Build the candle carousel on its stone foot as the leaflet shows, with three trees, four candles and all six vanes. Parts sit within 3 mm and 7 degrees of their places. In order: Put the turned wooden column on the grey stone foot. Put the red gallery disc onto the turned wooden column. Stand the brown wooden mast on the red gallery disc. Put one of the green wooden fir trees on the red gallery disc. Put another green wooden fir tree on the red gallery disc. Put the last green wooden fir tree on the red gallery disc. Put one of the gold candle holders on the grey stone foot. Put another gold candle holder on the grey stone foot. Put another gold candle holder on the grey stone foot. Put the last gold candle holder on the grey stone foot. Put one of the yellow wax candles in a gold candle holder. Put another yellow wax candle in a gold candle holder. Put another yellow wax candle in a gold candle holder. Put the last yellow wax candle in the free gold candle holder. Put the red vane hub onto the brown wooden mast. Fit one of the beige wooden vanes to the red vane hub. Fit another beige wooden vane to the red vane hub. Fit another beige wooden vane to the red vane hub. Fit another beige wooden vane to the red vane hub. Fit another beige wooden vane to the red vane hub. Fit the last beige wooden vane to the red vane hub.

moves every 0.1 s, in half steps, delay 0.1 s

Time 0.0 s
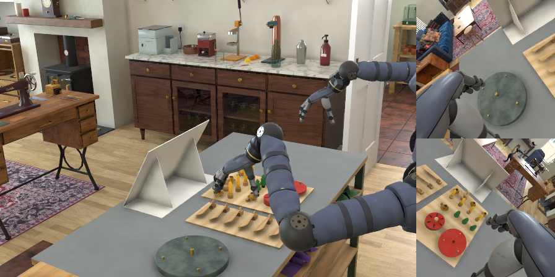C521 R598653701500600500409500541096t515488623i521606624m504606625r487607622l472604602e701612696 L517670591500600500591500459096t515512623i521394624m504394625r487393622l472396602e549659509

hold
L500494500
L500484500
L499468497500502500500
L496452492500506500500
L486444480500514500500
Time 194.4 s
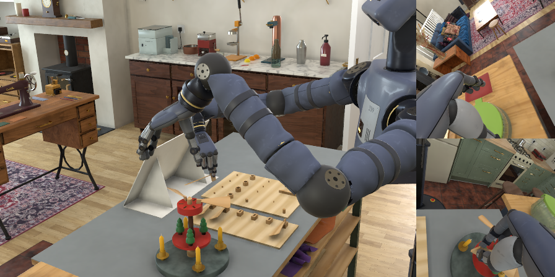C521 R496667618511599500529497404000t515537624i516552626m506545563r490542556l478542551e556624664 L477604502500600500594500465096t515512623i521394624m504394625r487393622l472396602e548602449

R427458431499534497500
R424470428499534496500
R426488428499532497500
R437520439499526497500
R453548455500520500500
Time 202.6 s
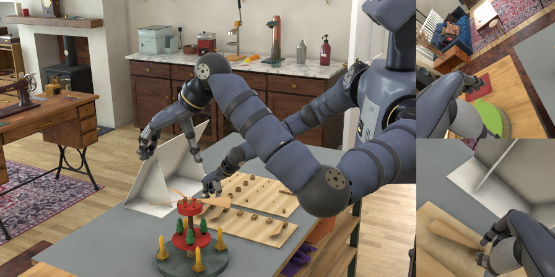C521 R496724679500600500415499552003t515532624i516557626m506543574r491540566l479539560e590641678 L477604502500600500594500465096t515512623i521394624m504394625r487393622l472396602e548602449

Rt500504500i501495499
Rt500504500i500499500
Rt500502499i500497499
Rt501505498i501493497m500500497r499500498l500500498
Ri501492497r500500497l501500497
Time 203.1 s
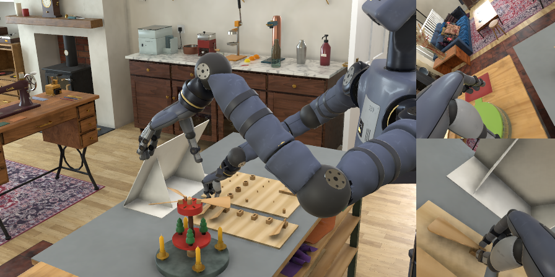C521 R496724679499600500415499552000t515536624i516553626m506543574r491540566l479539560e590641677 L477604502500600500594500465096t515512623i521394624m504394625r487393622l472396602e548602449

Ri501494498m500500497r500500497
R500498500t500504499i501495499m500500497r500500497l501500498
R501488498m500500497r500501498l500501498
R501476498
R500464500
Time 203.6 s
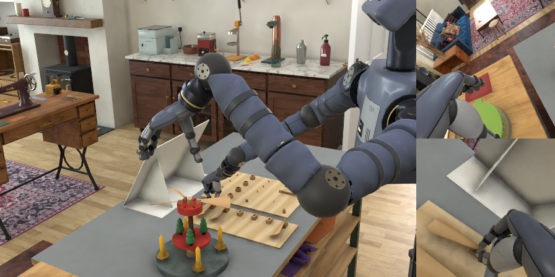C521 R496723679499600500415499552000t515536624i517552626m506544569r490541561l479540555e590640678 L477604502500600500594500465096t515512623i521394624m504394625r487393622l472396602e548602449

R500452500
R499432496500496500500
R498414487501490498500
R496400475503482499500
R495396462503476499500t501505499m500500499r499500499
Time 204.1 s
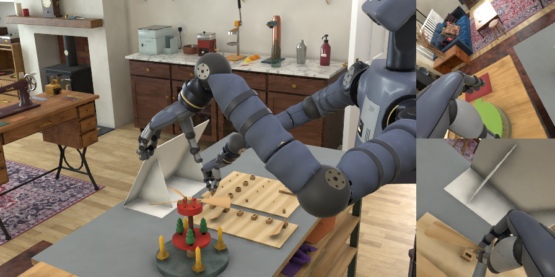C521 R496705677500600501412499548000t515536624i517552626m506544568r491541561l479540555e593631685 L477604502500600500594500465096t515512623i521394624m504394625r487393622l472396602e548602449

R493402449503472499500t501506499i501494498r499501499l500500499
R492408435504470501500t501507498i501493497m500501498r500501498l500500498e493466512
R490418422504470501500t501508498i501492497m500501498r500501498l500501498e485476505
R488428415504470499500i501491497m500500497r500501498l500501498
R487438408503470499500t501507498i501493498m500500497r500501498
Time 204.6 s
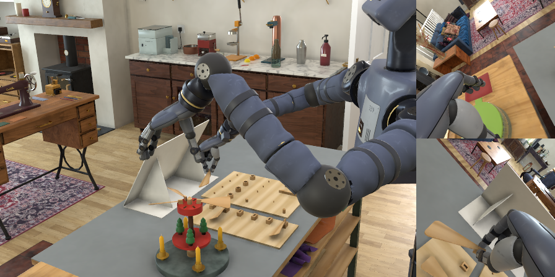C521 R494683663498600504404497526000t515536624i517552625m506544566r490542559l478541553e592623688 L477604502500600500594500465096t515512623i521394624m504394625r487393622l472396602e548602449

R487446402502470501500t501505498
R486452397503470503500t501503499i501496498m500500501r500499500
R485458395504470501500m500500503r500499502l501499501
R486464393504470501500t501504499i500496499l501499502
R486470393503470503500m500500502r500500502
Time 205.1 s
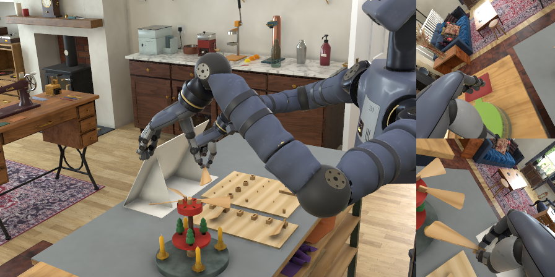C521 R490669637496600507400496499000t515536624i517552625m506544565r490542558l478541552e581627682 L477604502500600500594500465096t515512623i521394624m504394625r487393622l472396602e548602449

R485474390503470503500e443514458
R485478390501470503500e439510452
R485484390501470503500
R487494391503472503500
R488510398503476503500
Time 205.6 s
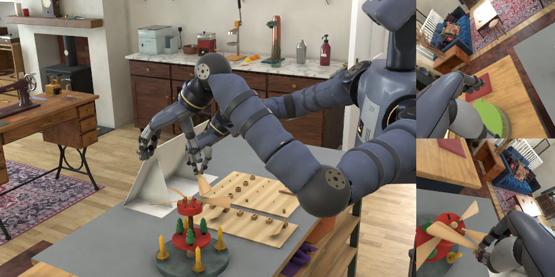C521 R485662605491599508405494469000t515535624i517552626m506544567r490542560l479540554e563632667 L477604502500600500594500465096t515512623i521394624m504394625r487393622l472396602e548602449

R490526411501482503500
R492538440499490502500
R496546469499494502500
R500538489
R501526498
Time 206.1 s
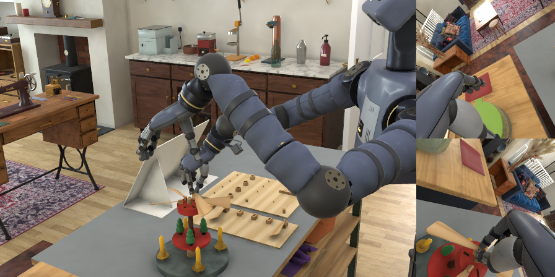C521 R483671588488599509410493457000t515535624i517552626m506544567r490542560l479540554e558638658 L477604501500600500594500465096t515512623i521394624m504394625r487393622l472396602e548602449

hold
hold
hold
R500500500
hold
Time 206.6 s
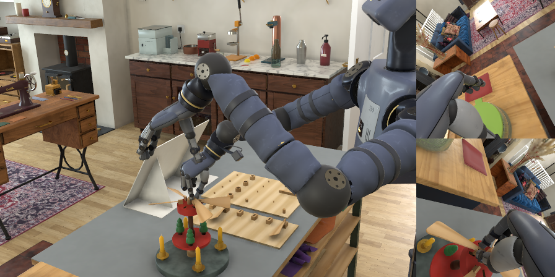C521 R483673588488599508410493457000t515535624i517552626m506544567r490542560l479540554e559638658 L477604502500600500594500465096t515512623i521394624m504394625r487393622l472396602e548602449

R499500502499498497500
R500500500497496497500
R499500502495496496500
R499502502493494495500
R500502500493492495500
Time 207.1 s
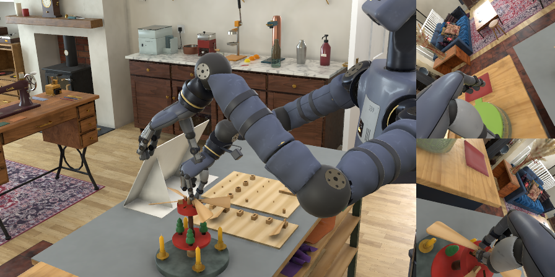C521 R483673588490599505411494455000t515535624i517552626m506544567r490542560l479540554e559638659 L477604502500600500594500465096t515512623i521394624m504394625r487393622l472396602e548602449

R500502500493492495500
R500502500495494496500
R499502502497496497500
hold
R500500500498500499500
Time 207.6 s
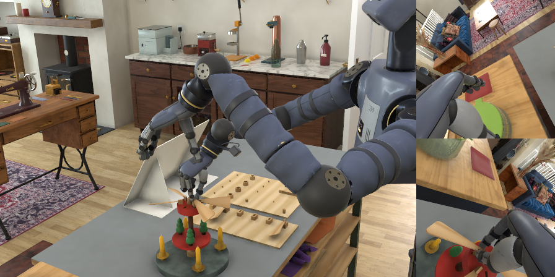C521 R483674588494600501413495451000t515535624i517552626m506544567r490542560l479540554e559637659 L477604502500600500594500465096t515512623i521394624m504394625r487393622l472396602e548602449

hold
hold
R502500501501500503500
R502500501501500504500
R503502499
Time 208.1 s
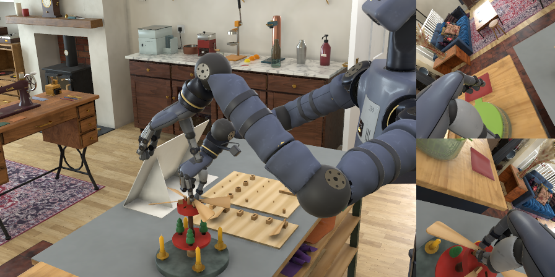C521 R483674588493600500413494451000t515535624i517552626m506544567r490542560l479540554e560637660 L477604502500600500594500465096t515512623i521394624m504394625r487393622l472396602e548602449

R502504501
R503506499
R501506496
R501504498498500499500t500505499m500500501l500500501
R499506502494500498500
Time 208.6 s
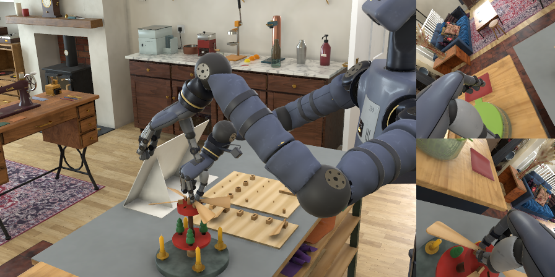C521 R483675587492600500413493451000t515535624i517552626m506544567r490542560l479540554e560638660 L477604502500600500594500465096t515512623i521394624m504394625r487393622l472396602e548602449

R497510508489500494500
R495512509486500493500
R495514509484500492500
R498514506486500491500e505498508
R499510504491500495500
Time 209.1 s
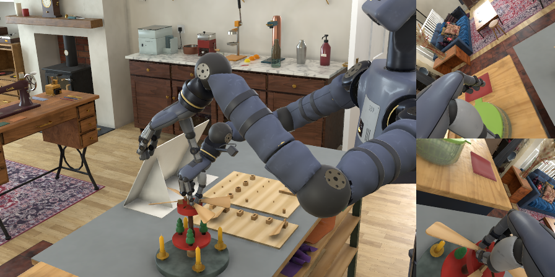C521 R482678589499599488413493452000t515536624i517552626m506544568r490542560l478540555e562639661 L477604502500600500594500465096t515512623i521394624m504394625r487393622l472396602e548602449

hold
hold
hold
Rt500504499
R500498500t500502499i500498499
Rt500499500i500501500
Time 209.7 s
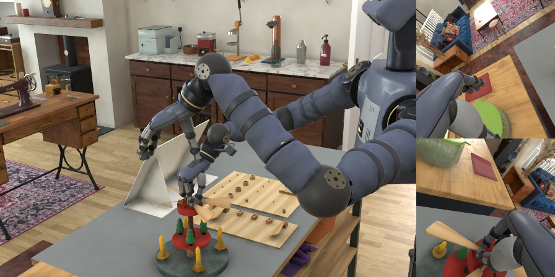C521 R482679589499599487413493452000t515536624i517552626m506544568r490542560l478540555e562638662 L477604502500600500594500465096t515512623i521394624m504394625r487393622l472396602e548602449

Rt500498500i500502500
Rt500498500i499505501
Rt500497500i499506501
Rt500499500i498511501m500500502r500500501l500500501
R500492500t500495500i498514500r500500502l500500502
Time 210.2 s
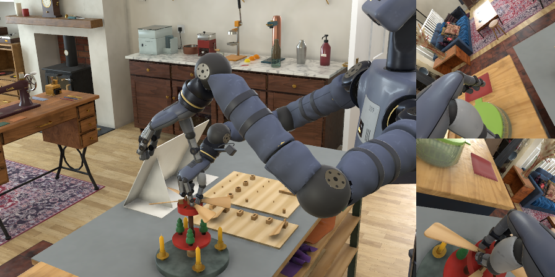C521 R482679589499599487413493452002t515531625i517552626m506544568r490542560l478540555e562638662 L477604502500600500594500465096t515512623i521394624m504394625r487393622l472396602e548602449

R502480501t501491500i499517500m500499504r500498503
R503462503500498500500t500494499i499511498m500499504r500498503l500500502
R507446505500496500500i500506499m500500502r500499503
R529444519500486500500t500501500m500500502
R560454539503472499500l500499501
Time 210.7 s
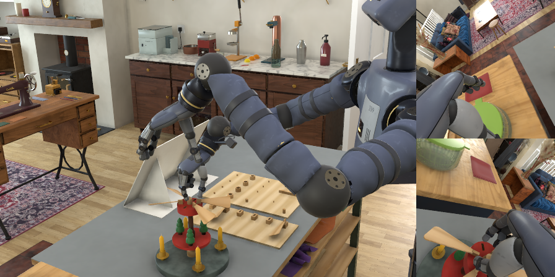C521 R484670589499599486414493450017t515524624i515569625m506544573r490540565l478540558e562634665 L477604502500600500594500465096t515512623i521394624m504394625r487393622l472396602e548602449

R580472555503458499500r500500501
R587494559502446501500
R588512557502440501500l501500501
R585522554504438499500
R583528554504438499500
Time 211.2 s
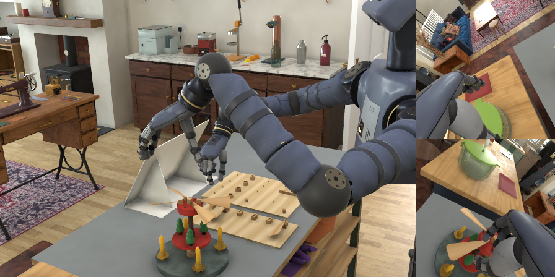C521 R505666603504599490443494418016t515525625i515569625m506543574r490540566l479539559e577627680 L477604502500600500594500465096t515512623i521394624m504394625r487393622l472396602e548602449

R581532553502438501500
R583534554502438501500
R583536554502440501500
R583540554502440501500
R581544553501438503500
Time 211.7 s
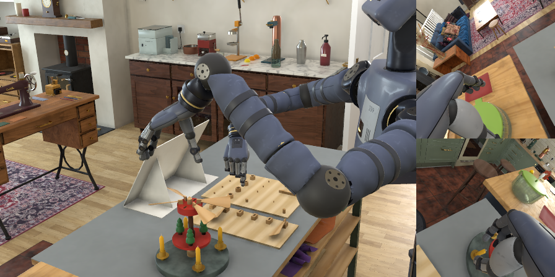C521 R527675617505600496495496400016t515525625i515569625m506543574r490540566l479539559e589623687 L477604502500600500594500465096t515512623i521394624m504394625r487393622l472396602e548602449

R577548551501438503500
R576552549501438503500
R574558548501438503500
R571562545501440503500
R565568543501442503500e508504501
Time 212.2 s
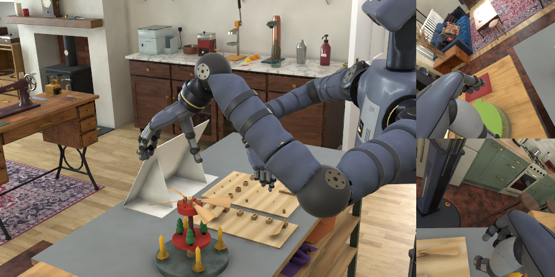C521 R547688630503600499550498413016t515525625i515569625m506543574r490540566l479539559e595622689 L477604502500600500594500465096t515512623i521394624m504394625r487393622l472396602e548602449

R557574538501442503500e501510496
R547578530501448503500
R535580521499458502500
R522574515499472502500
R514562509500484500500
